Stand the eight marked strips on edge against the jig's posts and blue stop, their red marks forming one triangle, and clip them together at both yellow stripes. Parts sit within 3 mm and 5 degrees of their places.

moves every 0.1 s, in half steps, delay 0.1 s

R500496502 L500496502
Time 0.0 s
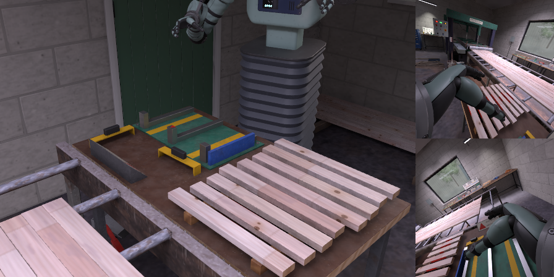C527 R484593653537527411407505463081t513490603i518589604m503590605e489620764 L580560594432553449444508583081t513510603i518411604m503411605e662509637

B501504495
L502498502 B503516483
B506531468
B510543455
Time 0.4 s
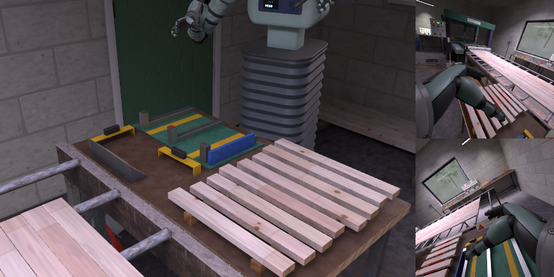C527 R485593656531526408405505470081t513490603i518589604m503590605e497620763 L577559590429553454450509586081t513510603i518411604m503411605e664509628

R518494487 B512551446
L510502488 B513554442
B512553443
B511547450
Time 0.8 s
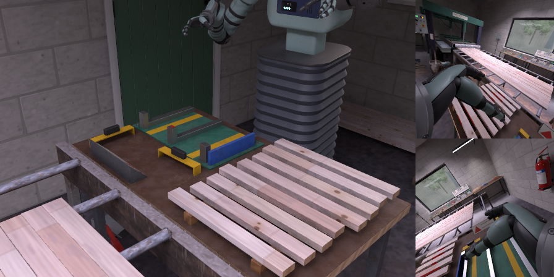C527 R496592654514527405401504486081t513490603i518589604m503590605e523620761 L576560573422553467465507594081t513510603i518411604m503411605e664509600

B508536461
B505522476
B503509490
B507507492
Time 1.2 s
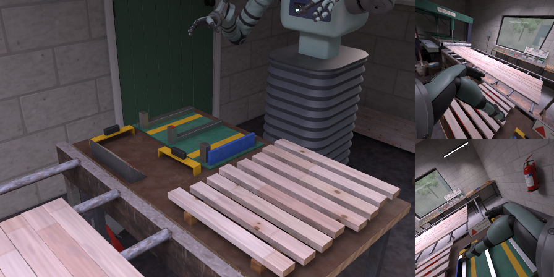C527 R497592654508527404400505493081t513490603i518589604m503590605e535620759 L572560569420553472471507596081t513510603i518411604m503411605e662509586

B515515482
B524526470
B532534461
B538540455
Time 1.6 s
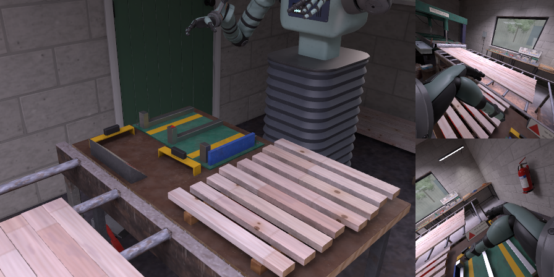C527 R495592653500526403400505501081t513490603i518589604m503590605e541621750 L562559562418553478479508597081t513510603i518411604m503411605e655510567

B541543452
B542542451
B539539453
B534534459
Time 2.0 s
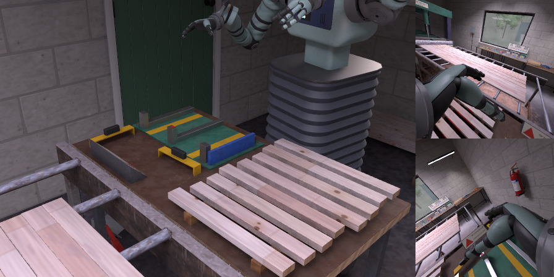C527 R490592641486527405401505516081t513490603i518589604m503590605e550620735 L543561541416553491494507600081t513510603i518411604m503411605e635509537

B526527468
B517519479
B508509490
hold
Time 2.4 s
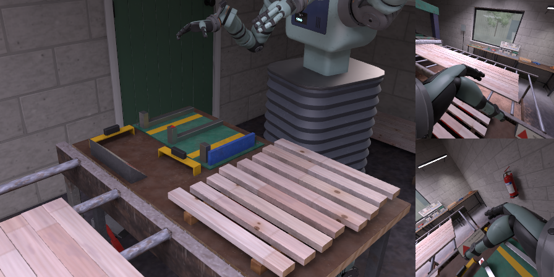C527 R487592638479527406403505523081t513490603i518589604m503590605e554620727 L532561534415553497501507600081t513510603i518411604m503411605e625509524

hold
hold
hold
hold
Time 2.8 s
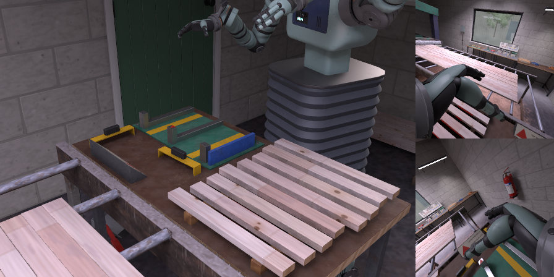C527 R487592640479526406403505523081t513490603i518589604m503590605e554620727 L533560537415553497501508600081t513510603i518411604m503411605e625509524

hold
hold
hold
hold
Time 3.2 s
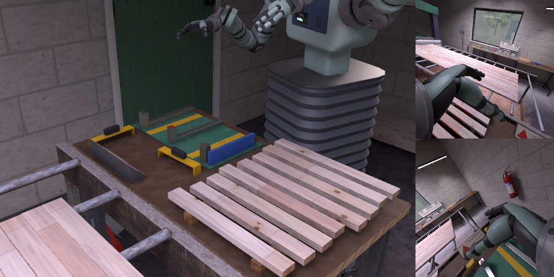C527 R487592639479527406403505523081t513490603i518589604m503590605e554620727 L533560535415553497501508600081t513510603i518411604m503411605e625509524

hold
R500506500e506516489 L500508500e496490515
R498524498e498524500 L500524498e495488531
R496544499502500498500e492530512 L500538498e494500536
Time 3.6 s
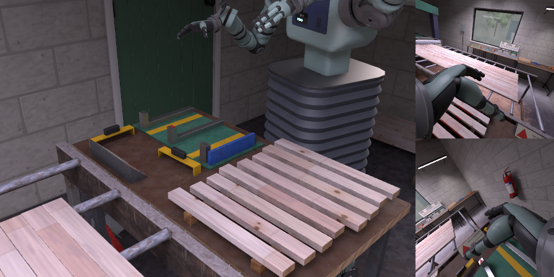C527 R487595639479526406403505523081t513490603i518589604m503590605e554623726 L532563535415553497501508600081t513510603i518411604m503411605e624507527

R496560499e497540507 L500546500e491510532
R496564499501500496500e502544502 L500546502e488516528
R496558499501500496500e500544500 L502540502e493522521
R498542498502500498500e492540499 L504528501e505534503
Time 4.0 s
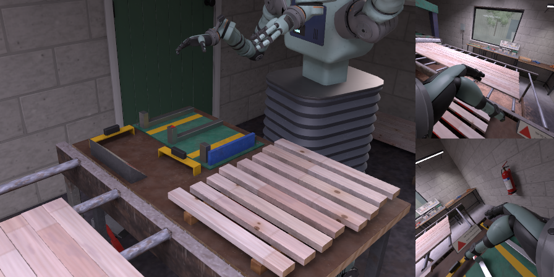C527 R485610639480528406403508523081t513490603i518589604m503590605e554632727 L532574535415553497501508600081t513510603i518411604m503411605e621511533

R502520498e488528500 L504510501e514546477
R504502499e494512499 L504498501e510532476
hold
L504496501
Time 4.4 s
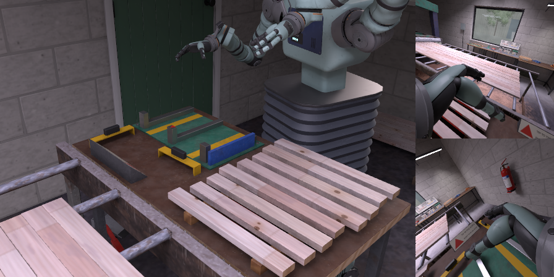C527 R485612638480529406403508523081t513490603i518589604m503590605e553636727 L532575535415553497501508600081t513510603i518411604m503411605e624518529

hold
hold
L502500500502500500500
L506508497506498499500
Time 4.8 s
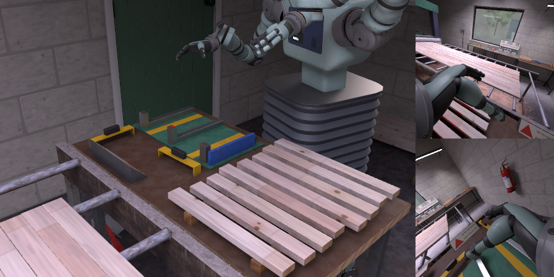C527 R485613638480529406403508523081t513490603i518589604m503590605e553636727 L533576535415553497501507600081t513510603i518411604m503411605e624518529

L511518494513494496500
L515528493523490492500
L521538492531486491500e504510489
L525550494541482489500e506512487
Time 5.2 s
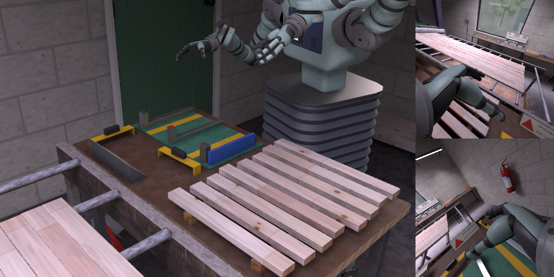C527 R485612638480529406403508523081t513490603i518589604m503590605e553636727 L535582534418557500494491599081t513510603i518411604m503411605e625520527

L532560499549476488500e507518481
L537566506557472487500e511524478
L541566513566468485500e516528475
L544566523575462486500e520532472
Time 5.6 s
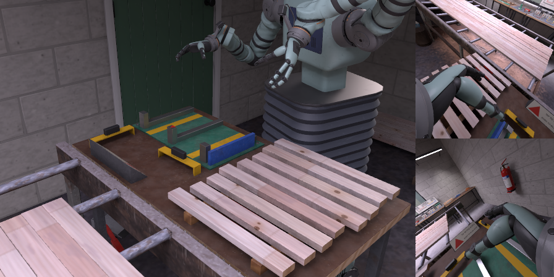C527 R485613638480529406403508523081t513490603i518589604m503590605e553636727 L543597535423563510471452583081t513510603i518411604m503411605e627525522

L544560535581456489500e522534474
L542552546585450488500e524536474
L537540551591444489500e528540475
L527526554596438490500e533542476
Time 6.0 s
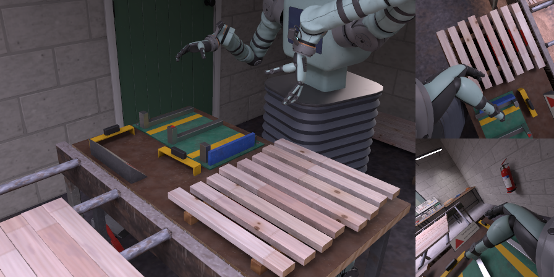C527 R485612638480529406403508523081t513490603i518589604m503590605e553636727 L552610546421558521443418511081t513510603i518411604m503411605e633533516

L517510552598430490500e533542480
L505494542600424490500
L494482527600418490500
L485474509599414488500
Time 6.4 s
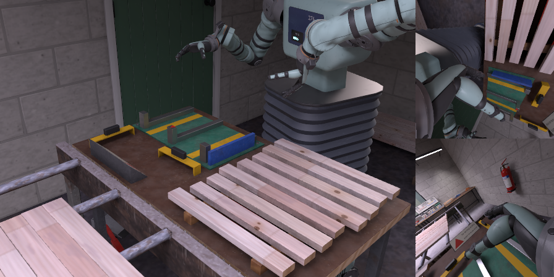C527 R485613638480529406403508523081t513490603i518589604m503590605e553636727 L552608554415551512459449424081t513510603i518411604m503411605e641543512

L481472485599410484500
L479476461596406482500
L484484442594404480500
L494494426591406477500
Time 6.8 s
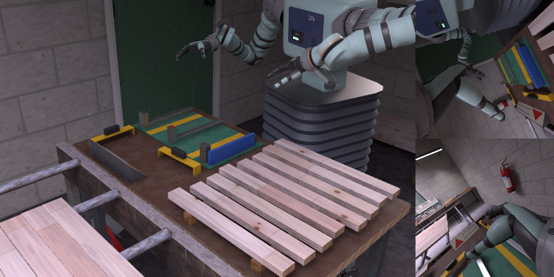C527 R485613638480529406403508523081t513490603i518589604m503590605e553636727 L548605545421561494515511402081t513510603i518411604m503411605e651552512

L504508416589410475500e550536510
L518522412585412476500e547530514
L528532414581416474500
L540540422579420473500
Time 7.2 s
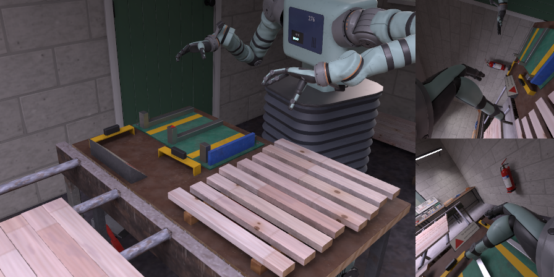C527 R485613638480529406403508523081t513490603i518589604m503590605e553636727 L552610525440580494574552457081t513510603i518411604m503411605e661559514

L549544431575426473500
L554546444569434476500
L556546458563440477500e536518520
L554542469558448480500e536518520
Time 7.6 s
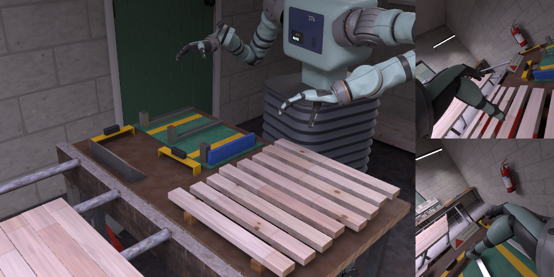C527 R485613638480529406403508523081t513490603i518589604m503590605e553636727 L563622513455588513588540527081t513510603i518411604m503411605e670563519

L551538479552456483500e525516518
L544530487544462485500
L537524492536468488500
L530518495529476491500e516506512
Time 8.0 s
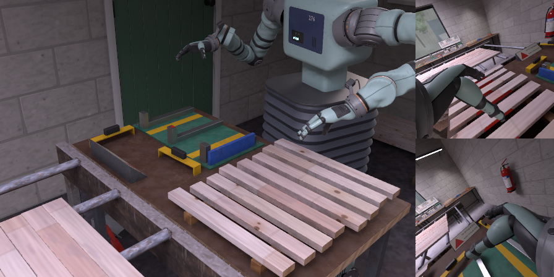C527 R485613638480529406403508523081t513490603i518589604m503590605e553636727 L574629510459585532577514562081t513510603i518411604m503411605e675565522

L520510499519484495500e512506508
L512504500510490496500e505506505
Le500504502
hold
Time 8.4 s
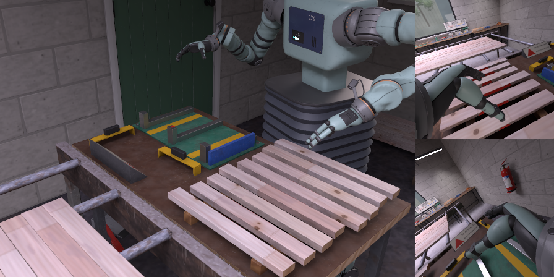C527 R485613638480529406403508523081t513490603i518589604m503590605e553636727 L577631509458583536572506569081t513510603i518411604m503411605e677566524

hold
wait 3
L500494502
hold
hold
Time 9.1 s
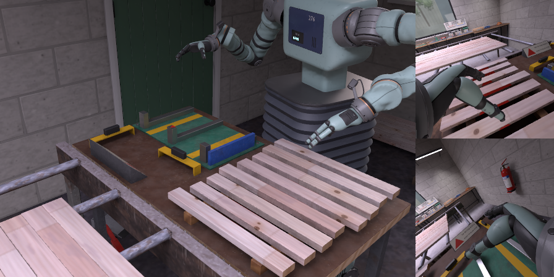C527 R485613638480529406403508523081t513490603i518589604m503590605e553636727 L576631509458583536572506569081t513510603i518411604m503411605e677566524

L500496502
hold
R499500494502502500500t500505501i500495501m500495500 L500498502t500495501i500505501m500505500
R494504477506506497500t500510501i500490501m500489500 L502502502t500490501i500510501m500511500e500506500
R492504455510510496500t500511501i500488501m500488500 L502506500t500489501i500512501m500512500e500514500
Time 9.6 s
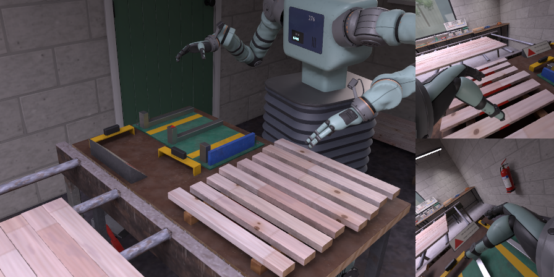C527 R484613635478532408404508526073t513496605i518581606m503583605e551638723 L577631510458583536572506569073t513504605i518418606m503417605e677566524

R495500434512512498500t500513500i500488500m500488500 L500508498500502500500t500487500i500512500m500512500e502516500
R501492419512510502500t500511500i500490500m500489500 L500512498t500497500i500501500m500501500e502520500
R511478405511506506500t500509500i500495500m500497500 L500514500498502500500t500484500i500509500m500505500e502518500
R522470401510502511500t500502500i500499500m500499500 L500514502t500497500i500503500e500522500
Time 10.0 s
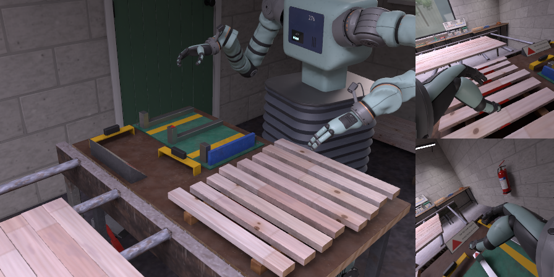C527 R485611615471539413405503533051t513508605i518571606m503573605e543644700 L576635509459584536573507568053t513492605i518427606m503425605e677570524

R535464403509498515500t500503500i500499500m500499500 L500516502498502500500t500497500m500505500e500524500
R541460408507496517500t501517498i500489499m500493499 L502516502498502498500t500494500i500503500m500503500e500522500
R546458411506492521500t500501500i500499500m500498500e470486428 L503516504t501480497i500512499m500507499e498514498
R553462416504490526500i500500499m500498500e457476448 L501516504498502500500t500498500i500501500m500501500e495510497
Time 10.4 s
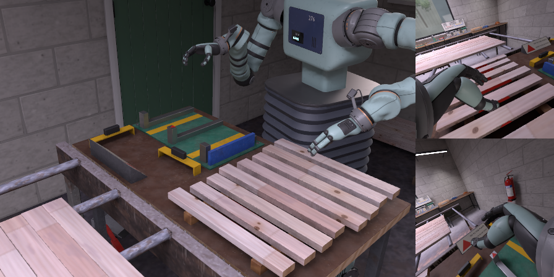C527 R493604597468540414405489530037t513517604i518565605m503569605e537643679 L577639509460584536574507567042t513485605i518432606m504429605e677574524

R560468419505488528500i500504500e462476454 L501518504t500507500i500497500
R562472423503486530500e470478456 L501518504
R565480428503484532500e476480463 L502520502m500499500
R564488435506482534500e475480474 L502522502
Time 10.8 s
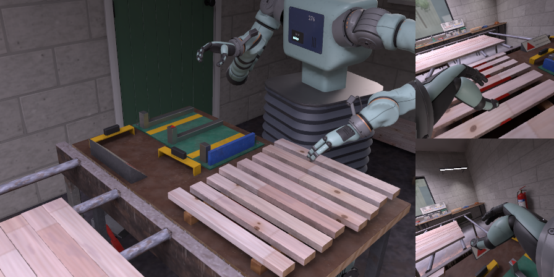C527 R506599579468536412408467521047t513510605i518569605m503569605e530638669 L577644509460584536574507567049t513491605i518430606m504429605e677578523

R558498444508482533500e473478482 L502522502
R551508453508482533500e468478491 L502522502502498500500
R542516461508482533500e467478497 L502524502502496500500
R533524466510482533500e472480501 L502526502502496500500
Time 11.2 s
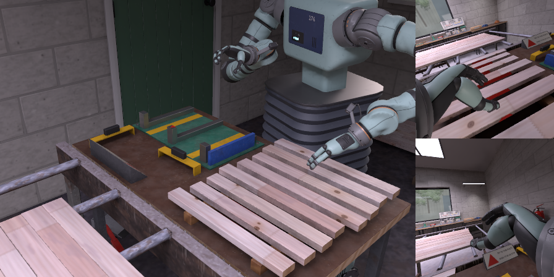C527 R518600567470533410418443507047t513510605i518569605m503569605e524633666 L577650509459584536573507568050t513492605i518430606m504429605e676583524

R525532469511482533500e473482507 L502526502502496500500
R516536475511484533500e469476509 L502524502
R503540481513484532500e462470512 L501520504500498500500
R491546483515484530500e458466513 L499516504
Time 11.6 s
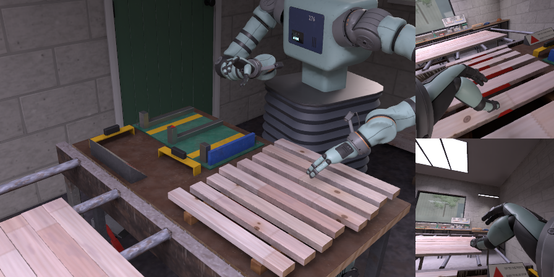C527 R522608560472534410435424492047t513510605i518569605m503569605e517628667 L577656509458583536572506569050t513492605i518430606m504429605e676589525

R478550487517488530500e460464513 L499516506500500500500
R468552489517490530500e461464511 L499512506
R462554490519490529500e467464508 L499508504
R466548489518492523500e476472500 L499506504
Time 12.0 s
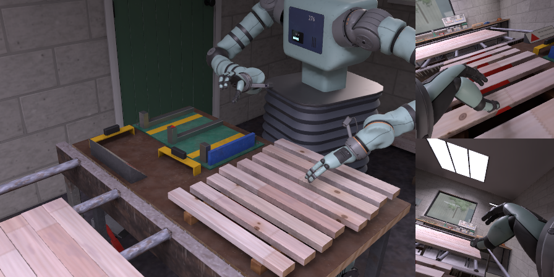C527 R514622557471540413458413474047t513510605i518569605m503569605e509621670 L576660509458583536572506569050t513492605i518430606m504429605e676593526

R484538487512496514500e492486489 L501504504
R498526486507500507500 L501504504
R503510493503500504500
L500496502502500500500
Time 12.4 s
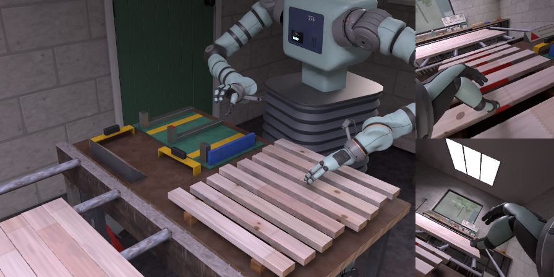C527 R513628554469542415463412470047t513510605i518569605m503569605e508619667 L576661510458583536572506569050t513492605i518430606m504429605e676594526

hold
R501496504
hold
L503498504
R503494504
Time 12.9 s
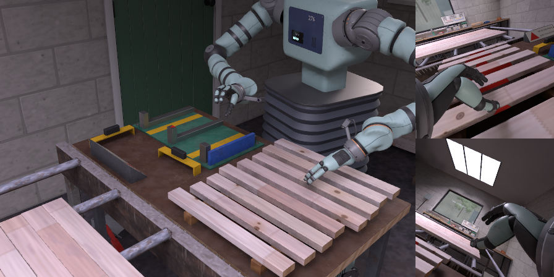C527 R513628554469542415463412470047t513510605i518569605m503569605e508619668 L576661510459583537572505569050t513492605i518430606m504429605e675593525

R503492506
L500496502
hold
R500498502
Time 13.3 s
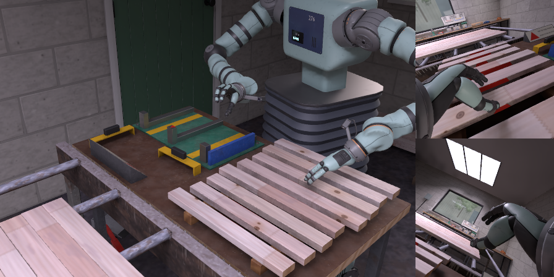C527 R513627554469542415463412470047t513510605i518569605m503569605e508619668 L576661510459583537572505569050t513492605i518430606m504429605e675593525

hold
L503502506
L506508509
L506510509
L504512510
